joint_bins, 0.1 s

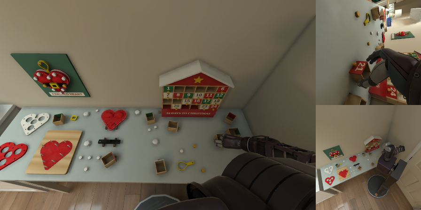R joints -43 61 -3 73 -13 34 6, 246 -473 825, 51 -26 -82, 45 89 0, 59, tips 12 4 105, 20 75 105, 5 75 105, -9 34 55, -18 33 50. Torso joints 806. Base. Head -26 52. Camera 117 -37 1521, 56 -27 -78, -44 -90 0

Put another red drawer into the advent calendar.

131 127 126 126 127 127 128 166 128 127 128 128 127 128 128 128 128 128 128 128 128 128 128 128 128 128 128 128 128
